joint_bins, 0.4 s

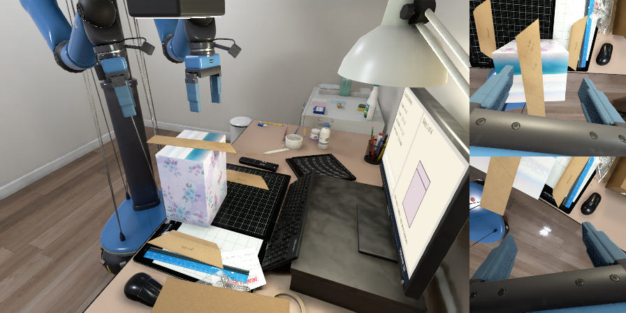R joints -22 44 76 3 -112 116, 635 20 417, 11 10 -99, 99 -6 10, 94. L joints 0 46 72 0 -114 -141, 681 217 417, 7 -1 -100, 63 -78 5, 94. Torso joints 832. Camera 1337 17 632, -80 35 -49, 40 92 -1

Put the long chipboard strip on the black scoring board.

130 128 128 128 129 121 231 127 127 130 128 129 134 233 128
